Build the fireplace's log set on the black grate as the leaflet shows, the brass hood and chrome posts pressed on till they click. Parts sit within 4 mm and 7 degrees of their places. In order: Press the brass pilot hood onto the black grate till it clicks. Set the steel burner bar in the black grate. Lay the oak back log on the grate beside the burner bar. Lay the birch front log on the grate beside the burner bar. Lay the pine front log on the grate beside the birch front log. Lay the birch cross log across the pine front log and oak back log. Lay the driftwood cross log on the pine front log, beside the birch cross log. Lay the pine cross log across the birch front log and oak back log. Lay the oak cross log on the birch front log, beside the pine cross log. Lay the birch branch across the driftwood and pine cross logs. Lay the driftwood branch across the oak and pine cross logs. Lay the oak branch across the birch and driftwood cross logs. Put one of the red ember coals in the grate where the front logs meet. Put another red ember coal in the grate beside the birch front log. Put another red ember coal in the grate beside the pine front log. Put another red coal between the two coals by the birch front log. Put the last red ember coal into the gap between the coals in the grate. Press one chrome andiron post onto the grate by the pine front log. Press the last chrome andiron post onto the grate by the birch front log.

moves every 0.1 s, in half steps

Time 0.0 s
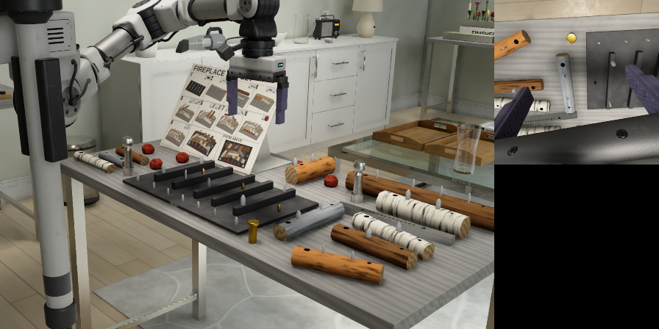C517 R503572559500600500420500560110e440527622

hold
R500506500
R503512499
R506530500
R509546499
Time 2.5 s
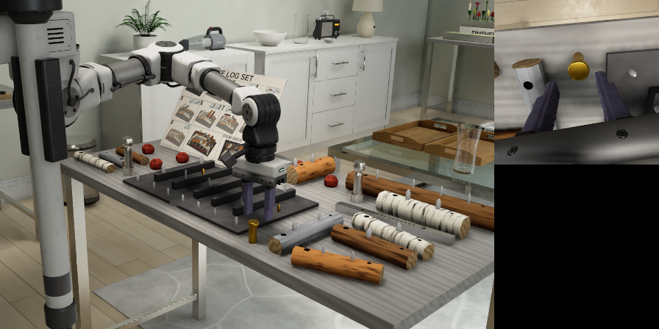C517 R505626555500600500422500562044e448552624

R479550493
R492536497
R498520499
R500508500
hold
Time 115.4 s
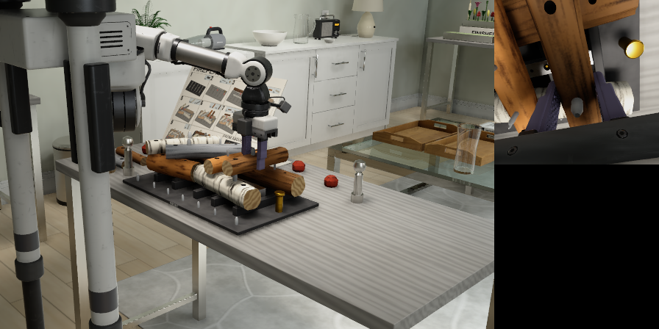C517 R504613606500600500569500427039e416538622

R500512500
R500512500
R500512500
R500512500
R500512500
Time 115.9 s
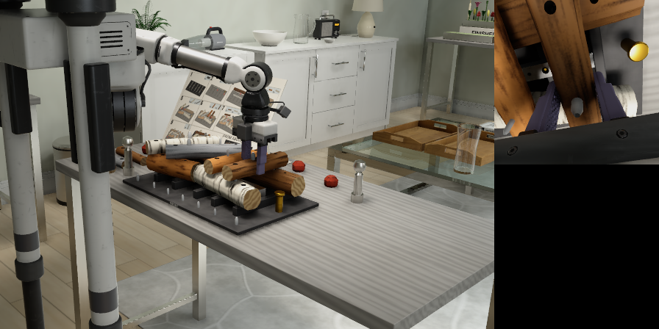C517 R504616606500600500569500427039e417540623

R500512500
R500508500
hold
hold
R500504500500500500510
R500502500500500500508
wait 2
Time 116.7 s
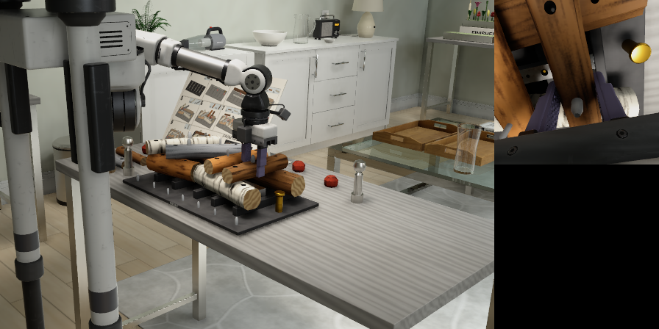C517 R504618606500600500569500427044e417540623

hold
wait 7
R497500501
hold
hold
hold
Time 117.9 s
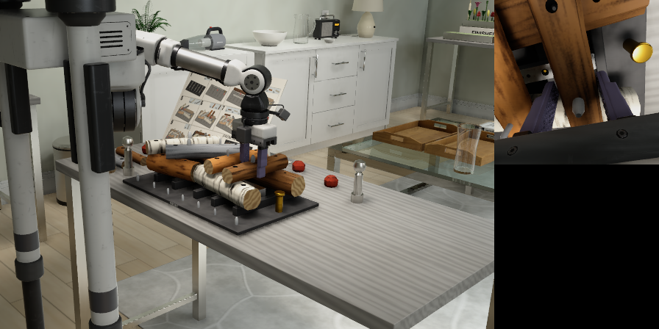C517 R503618607500600500569500427047e416540623

R500490500e498502499
R500478500
R500456500498500499500
R499440502498502499500
R488428509500506500500
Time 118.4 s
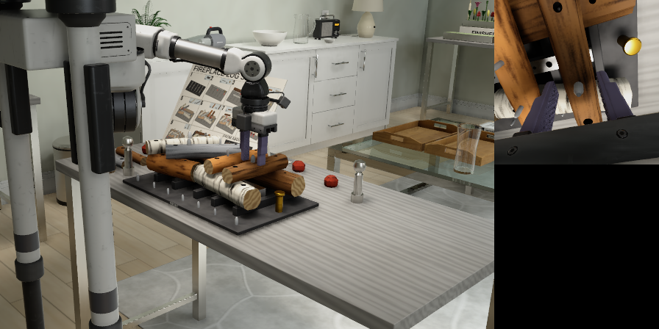C517 R503608607500600499568499427047e415538622

R475428517500510500500
R455442531500516500500
R436462541500524500500
R419486554500532500500
R406500560499538502500
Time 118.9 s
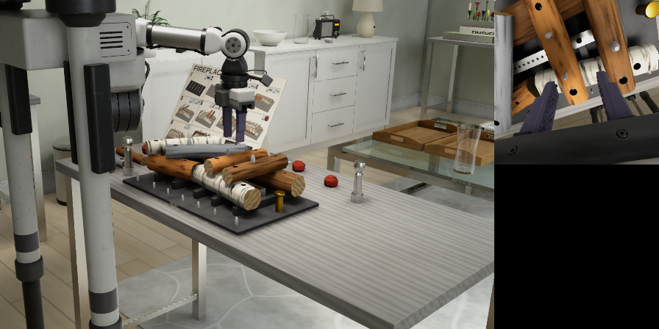C517 R489598616500600500552500415047e401535616

R400510566499540502500
R397510567500540500500
R397508567500540500500
R397506567500542500500
R398504565500542500500e436534458
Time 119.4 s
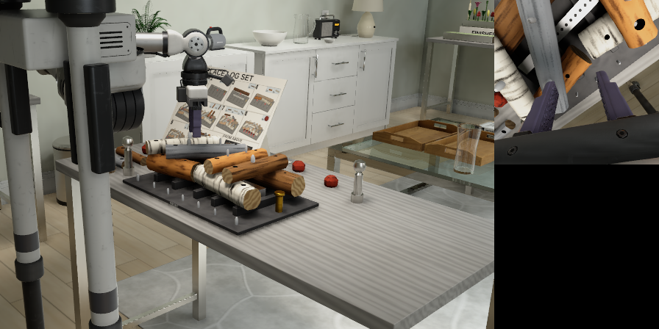C517 R463600633500600500520499402047e379542606

R398502565500542500500
R398500565499540502500
R399500568499540502500
R399502568500540500500
R397502567502542501500
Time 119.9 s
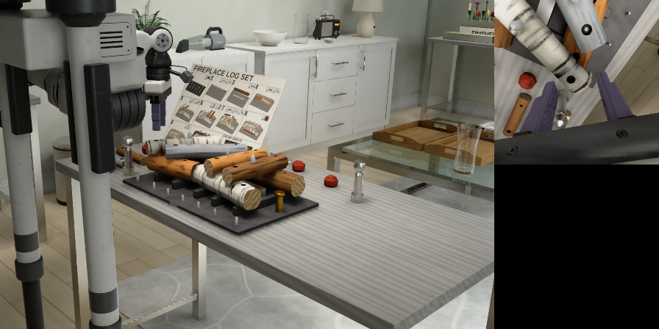C517 R438600649501600499486499401047e367548596

R398502565502542501500
R400504566502542501500
R402514565500540500500
R406526562500538500500
R411544558501534503500
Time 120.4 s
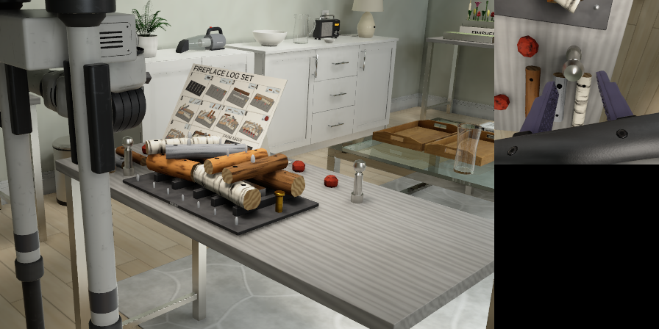C517 R413604665501600499453499412047e362552591

R417558553502534501500
R422568551502532501500
R428572547500530500500
R441564540501524503500
R452552532501520503500
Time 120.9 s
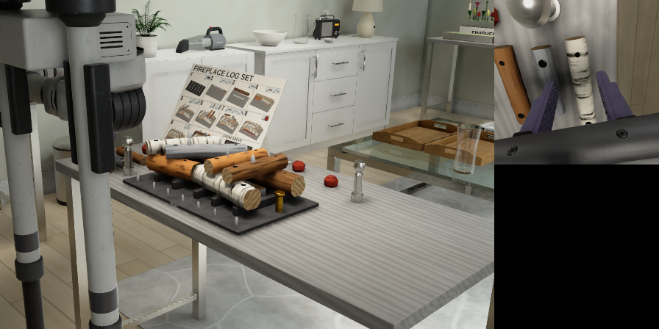C517 R396620677500600499433499425047e363560592

R469534523502514501500
R480522514500508500500
R491510507500504500500
hold
hold
hold
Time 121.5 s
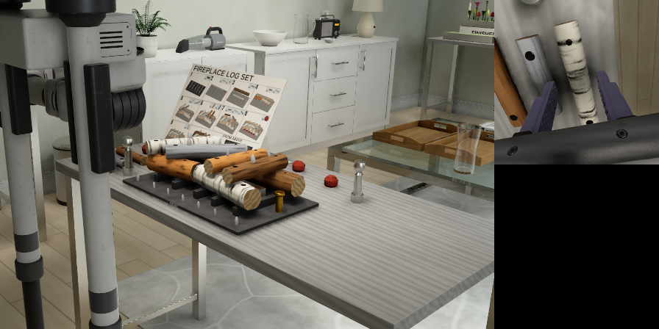C517 R392624679500600499429499429047e364563594

hold
R497510503502500501500
R493522508
R489542513
R488556515
R490560509
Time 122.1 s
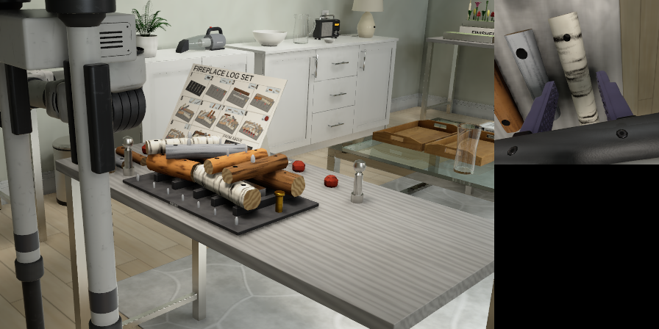C517 R390631681500600500429500429047e365566595

R494552504
R497534501
R497518501
R500506500
hold
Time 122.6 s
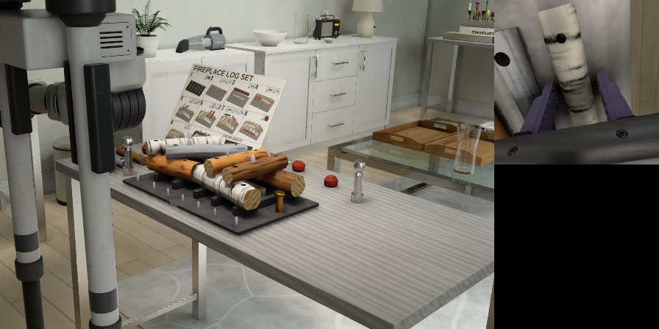C517 R389639682500600500429500429047e366570595

hold
R500500500500500500460
R500500500500500500460
R500500500500500500460
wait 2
R500500500500500500465
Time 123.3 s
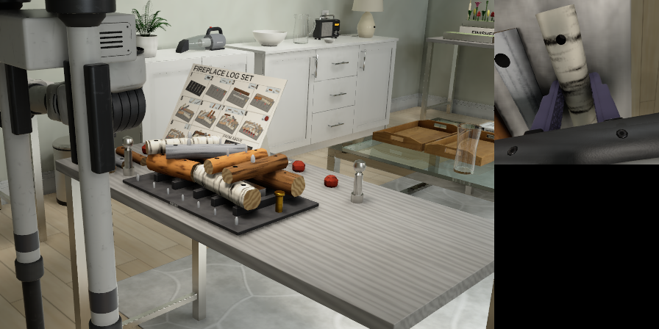C517 R389639682500600500429500429031e366570595

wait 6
R500494500
R500486500
R500468500
R500452500
R500428500
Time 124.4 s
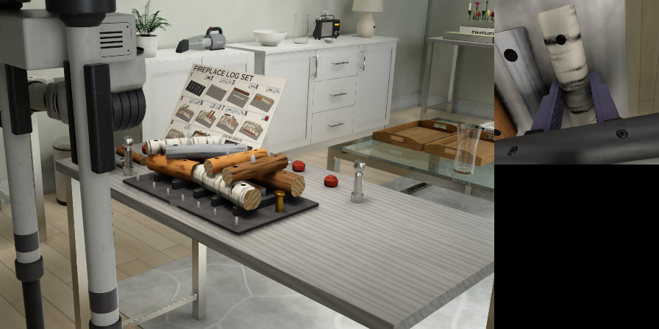C517 R389634682500600500429500429030e365567595

R502410501
R508398496e496454494
R514396490e496454492
R528404480500498500500e494460492
R544414473e495460490
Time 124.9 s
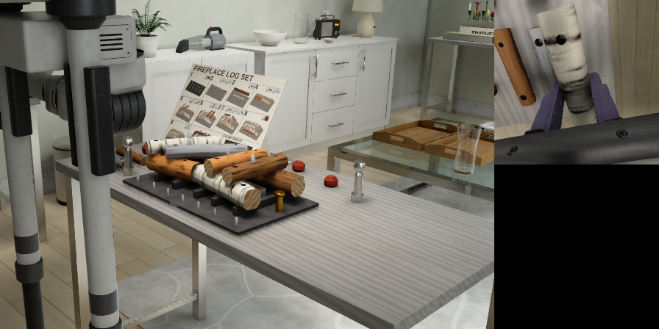C517 R392610680500600500430500429030e364556594

R562428463
R576442453
R587448446499498497500
R590456443
R593466442
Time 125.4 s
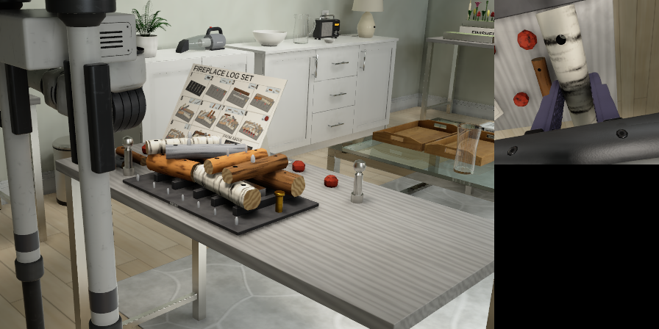C517 R411595668500600501431500428030e363548592

R596476441500498500500
R598486440
R601492438
R601496438498498499500
R601500438
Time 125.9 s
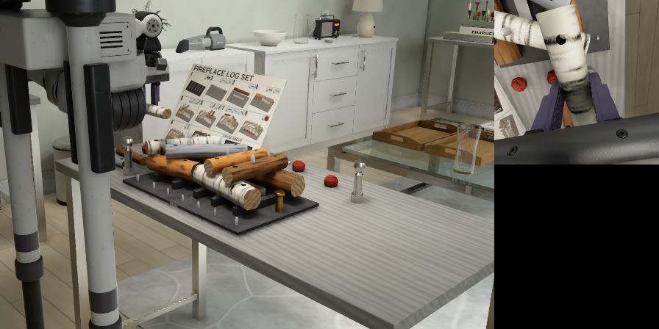C517 R435591653499600501432500427030e367545595

R601502438
R599504438
R596510439501498498500
R596518439
R593526442498498499500
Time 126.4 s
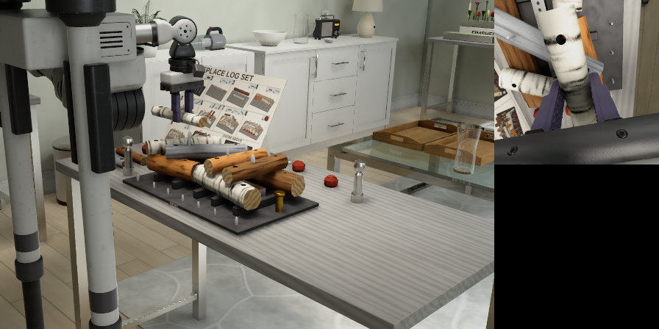C517 R459593638500600501433501426030e376543604

R585532446498498499500
R571532455
R557530465
R538520477
R524514485
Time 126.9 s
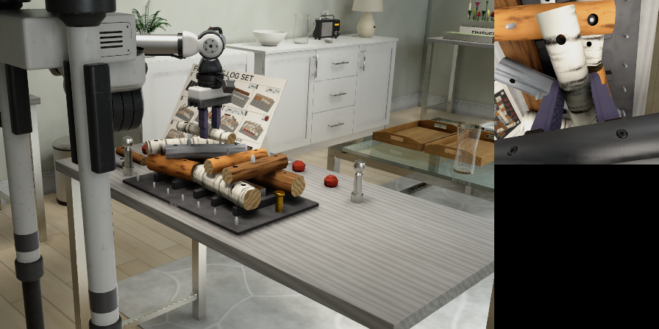C517 R476601628500600500433500426030e387544612

hold
hold
hold
R500500500
R500504500
R500508500
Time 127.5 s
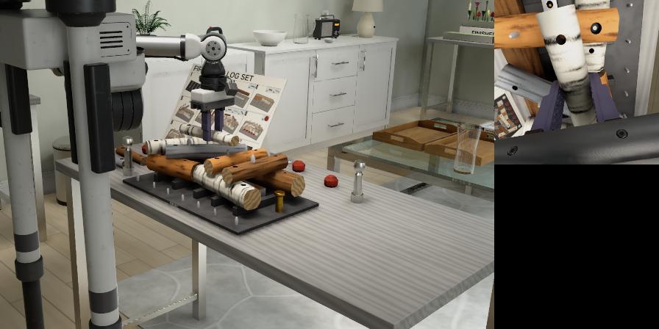C517 R477602627500600500433500425030e388544613

R498510499
R498510499
R498510499
R500510500
R500512500
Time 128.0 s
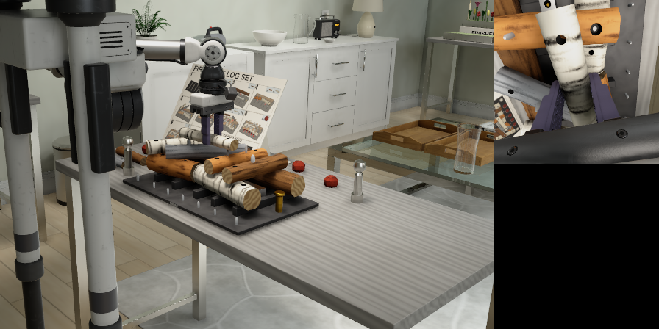C517 R477604627500600500433500425030e388545613

R500512500499500502500
R501512498
R500510500
R500512500
R500512500
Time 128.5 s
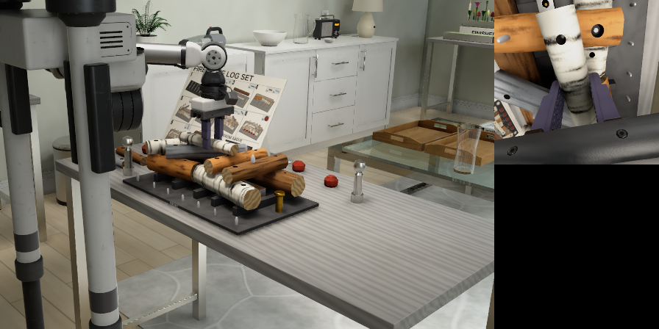C517 R477607627499600500433499425030e388546613

R500512500
R500510500
hold
hold
R498504499500500500510
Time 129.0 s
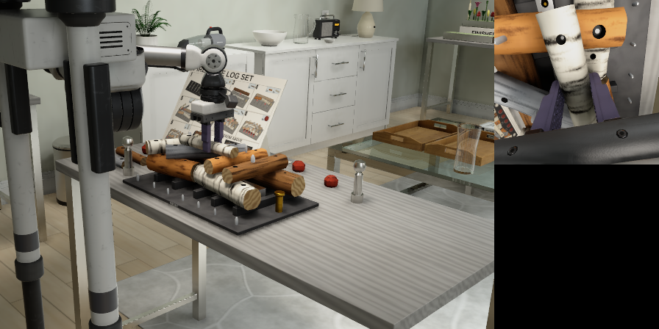C517 R477609627500600500433500425030e388547613

R498502499500500500509
hold
hold
hold
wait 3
R500492500
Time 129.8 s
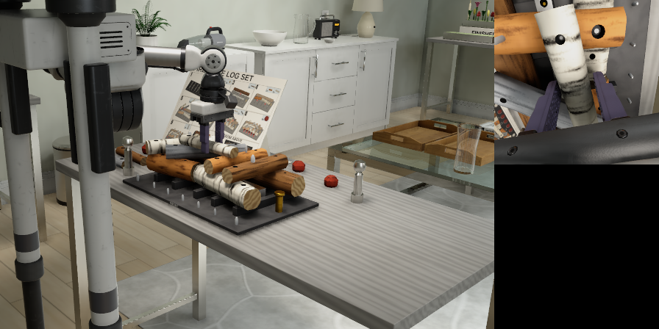C517 R477609627500600500433500425039e388547613

R500480500
R494464506
R482454515
R466448528
R451448542
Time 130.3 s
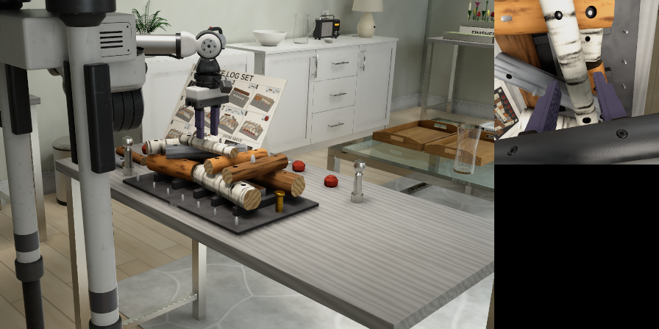C517 R473599631500600500433500425039e386543611

R433454557500502500500
R418466568500504500500
R410476574
R407484575500502500500
R407488577500502500500
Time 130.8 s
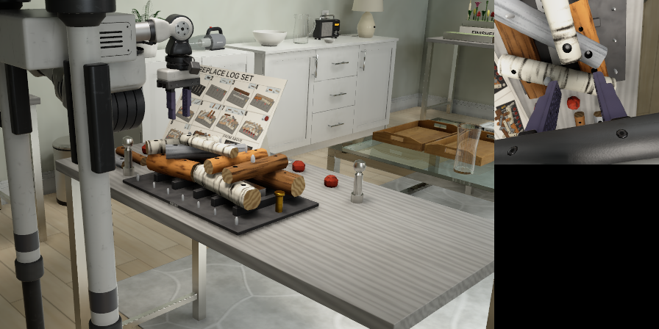C517 R452592648500600500432500427039e375543603

R407494577500504500508
R407498577
R407500577502504501500
R407504575
R410510574
